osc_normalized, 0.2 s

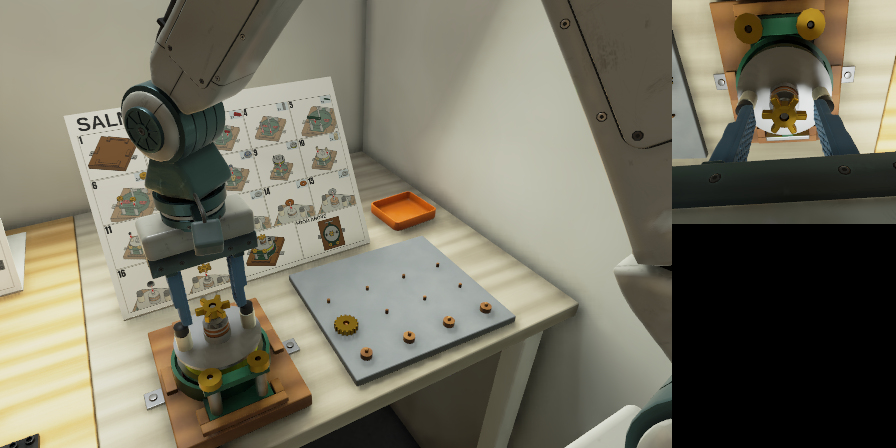R 484 181 900, 0 0 -100, 0 100 0, 53. Base. Camera 53 256 1268, 74 -41 -53, -49 -87 -1

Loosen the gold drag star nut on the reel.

[0.004, 0.000, -0.002, -0.002, 0.001, -0.665, 0.04, 0.000, 0.000, 0.000]
